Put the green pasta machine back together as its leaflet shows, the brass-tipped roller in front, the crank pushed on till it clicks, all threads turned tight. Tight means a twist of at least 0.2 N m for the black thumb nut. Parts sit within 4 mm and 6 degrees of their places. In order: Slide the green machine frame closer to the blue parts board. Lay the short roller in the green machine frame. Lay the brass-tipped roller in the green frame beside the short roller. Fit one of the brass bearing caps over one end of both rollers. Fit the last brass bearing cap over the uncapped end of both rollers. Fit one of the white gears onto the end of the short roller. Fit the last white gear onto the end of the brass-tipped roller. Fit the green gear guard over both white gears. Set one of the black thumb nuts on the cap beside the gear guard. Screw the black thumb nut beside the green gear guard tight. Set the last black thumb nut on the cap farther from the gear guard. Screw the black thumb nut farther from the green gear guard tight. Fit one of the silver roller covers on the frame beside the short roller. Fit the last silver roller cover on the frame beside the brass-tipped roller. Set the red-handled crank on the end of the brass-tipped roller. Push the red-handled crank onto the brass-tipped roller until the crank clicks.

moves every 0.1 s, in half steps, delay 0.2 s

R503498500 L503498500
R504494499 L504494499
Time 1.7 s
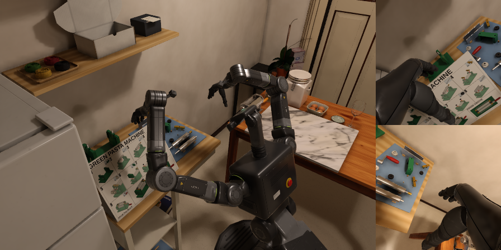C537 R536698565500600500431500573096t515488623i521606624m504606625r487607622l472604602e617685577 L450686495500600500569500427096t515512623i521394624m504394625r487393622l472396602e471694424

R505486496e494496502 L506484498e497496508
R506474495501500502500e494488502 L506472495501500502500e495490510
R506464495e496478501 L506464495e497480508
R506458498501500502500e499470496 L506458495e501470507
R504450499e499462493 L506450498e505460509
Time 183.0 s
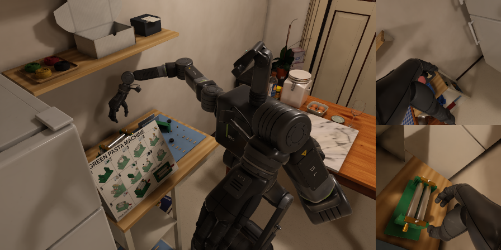C537 R403716554503600501430503429049t515515624i523580625m506579625r490541566l479539559e492660586 L513616325500600500577500564096t515512623i521394624m504394625r487393622l472396602e575631350

R513500523503542501500t500506500i500496500m500497500r500500498l500500498e528490510
R514500522504540500500t500499500i501500500m501500500r500499500l500500501
R517500523503540501500t500504500i500497500m500498500l500500499
R517502523502540499500t500498500i500499500m501500500l500500501
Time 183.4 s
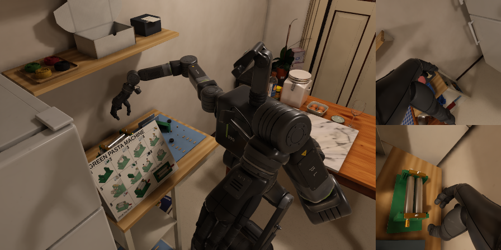C537 R405716559504600502412504452043t515519624i523577625m506577625r490541565l479539559e498658588 L513616325500600500577500564096t515512623i521394624m504394625r487393622l472396602e575631350

R517502523502540499500t500499500r500500501
R519504522503540501500
R521506521504542500500
R522506522503542501500m499500500e520486503
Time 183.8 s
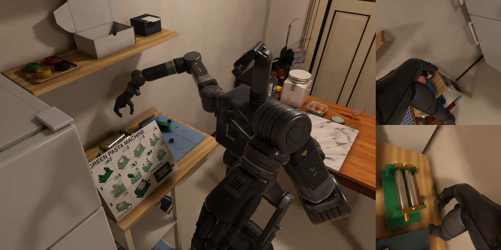C537 R409717564505600502403505478043t515518624i524576625m507576625r490540566l478539559e503653589 L513616325500600500577500564096t515512623i521394624m504394625r487393622l472396602e575631350

R522506522503542501500e517490502
R524508523503540501500e517492502
R523508521503540501500e513496502
R526508522503542501500
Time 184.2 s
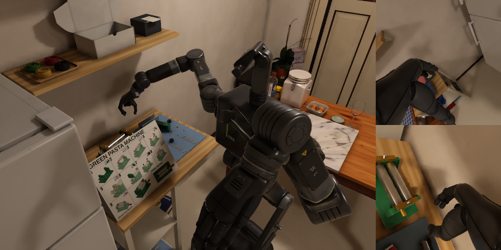C537 R413718569505600503400505506043t515517624i524576625m506576625r490540566l478539560e507650590 L513616325500600500577500564096t515512623i521394624m504394625r487393622l472396602e575631350

R526508522503542501500
R528510521503540501500
R528510521503540501500
R529512520503540501500
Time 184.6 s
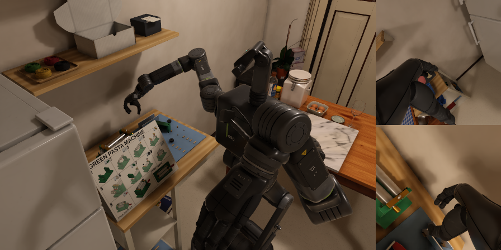C537 R418721574505600503406504534043t515517624i524576625m506576625r490540566l478539560e510649590 L513616325500600500577500564096t515512623i521394624m504394625r487393622l472396602e575631350

R531514519503542501500
R531514519503540501500
R531514519501542502500
R533514518501540502500e503508501
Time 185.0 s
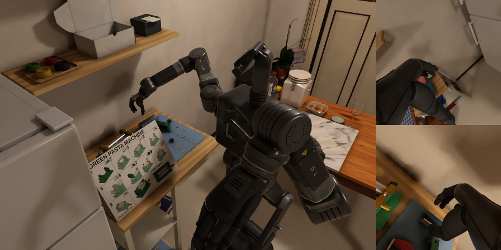C537 R424724578505600503419502559043t515517624i524576625m506576625r490540566l478539560e511649590 L513616325500600500577500564096t515512623i521394624m504394625r487393622l472396602e575631350

R535516517503540501500e504512503
R536518516503540501500e504508503
R536518516501542502500
R538520515501542502500
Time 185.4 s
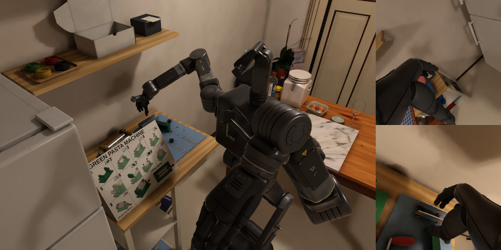C537 R430727583504600503439501579043t515517624i524576625m506576625r490540566l478539560e512650590 L513616325500600500577500564096t515512623i521394624m504394625r487393622l472396602e575631350

R541520516501542502500
R542522514501540502500
R545524512501540502500
R547526511501540502500
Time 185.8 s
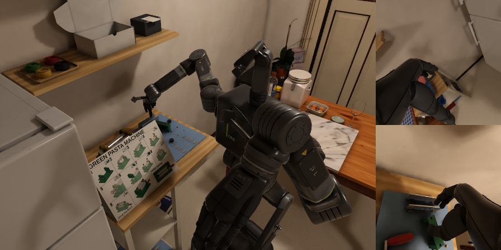C537 R438731586503600502464500593043t515517624i524576625m506576625r490540566l478539560e512651591 L513616325500600500577500564096t515512623i521394624m504394625r487393622l472396602e575631350

R550526509501540502500
R552530508501540502500e508514502
R556532506499540503500
R558536502498540501500
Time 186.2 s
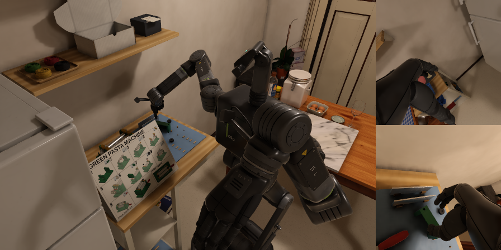C537 R447737589502600501490499600043t515517624i524576625m506576625r490540566l478539560e513652591 L513616325500600500577500564096t515512623i521394624m504394625r487393622l472396602e575631350

R556534499498538501500
R550530495498530501500
R541524496501522502500
R529516495500514500500
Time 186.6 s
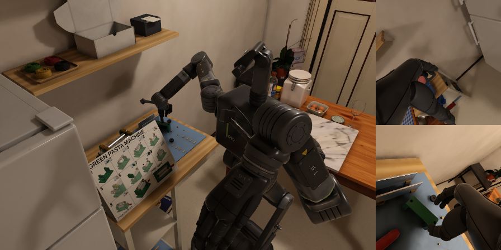C537 R458744589501600500517500599043t515517624i524576625m506576625r490540566l478539560e514655591 L513616325500600500577500564096t515512623i521394624m504394625r487393622l472396602e575631350

R513506495500508500500
hold
R501498497
hold
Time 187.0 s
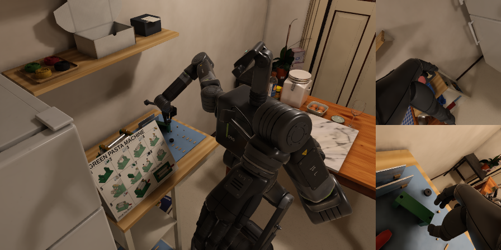C537 R463747589500600500526500597043t515517624i524576625m506576625r490540566l478539560e516656591 L513616325500600500577500564096t515512623i521394624m504394625r487393622l472396602e575631350

hold
R497512499
R496526497
R496532497500498500500
R498530496e486516499
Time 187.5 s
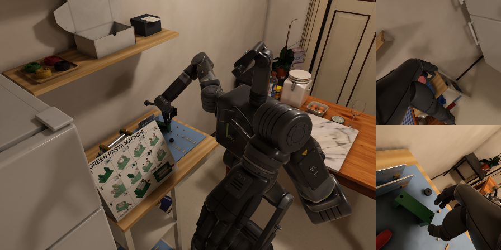C537 R463749589500600500526500597043t515517624i524576625m506576625r490540566l478539560e515656591 L513616325500600500577500564096t515512623i521394624m504394625r487393622l472396602e575631350

R499524498
R501516497
R501506497
R501502497
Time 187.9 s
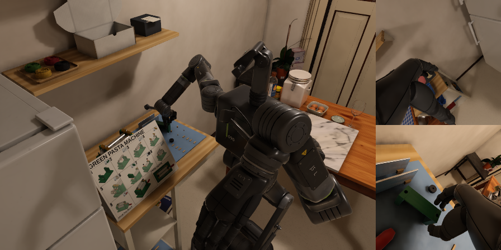C537 R463755589500600500525500597043t515517624i524576625m506576625r490540566l478539560e512659591 L513616325500600500577500564096t515512623i521394624m504394625r487393622l472396602e575631350

hold
R499498498t500503500i500497500m500498500
Rt500508500i500492500m500492500
Rt500512500i500488500m500489500
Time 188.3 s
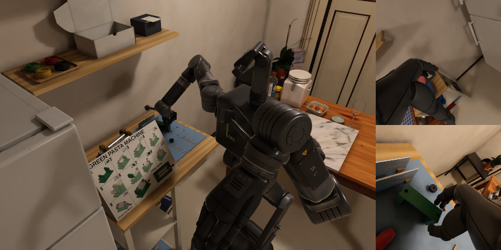C537 R463756589500600500525500597043t515517624i524576625m506576625r490540566l478539560e511659591 L513616325500600500577500564096t515512623i521394624m504394625r487393622l472396602e575631350

Rt500511500i500489500m500488500
Rt500501499i500499499m500501499
Rt501514496i499494498m500498498r500501498l501500498
Rt503527490i498489495m500492495r500500497
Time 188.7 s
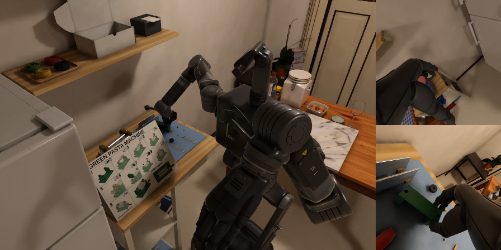C537 R463756589500600500525500597027t515524625i524567626m506566626r490540566l478539560e511659591 L513616325500600500577500564096t515512623i521394624m504394625r487393622l472396602e575631350

Rt504530488i498485495m500487495r500500497l501500497
R501496497t504528489i498484495r500500497
R501490497t503529489i498481495m499485495r500500497l501500497
R501482497r500500497
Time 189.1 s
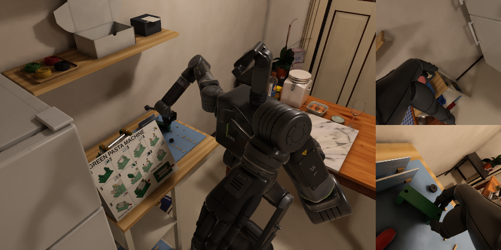C537 R463756589500600500525500597025t515528623i524569625m507568624r490540563l479539557e511659591 L513616325500600500577500564096t515512623i521394624m504394625r487393622l472396602e575631350

R499474498r500500497l500500498
R501468497t504530488r500501497l500500498
R501462497
R501462497r500501498l500501498
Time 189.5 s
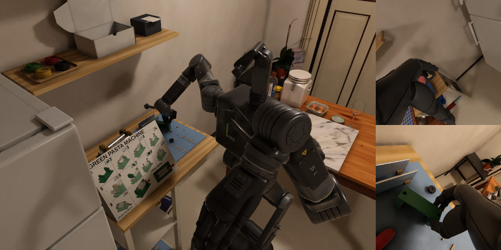C537 R463753589500600500525500597025t515527624i524568626m506567624r490540560l479539554e512658591 L513616325500600500577500564096t515512623i521394624m504394625r487393622l472396602e575631350

R499474498
hold
Rr499501499l500501499
R501496497
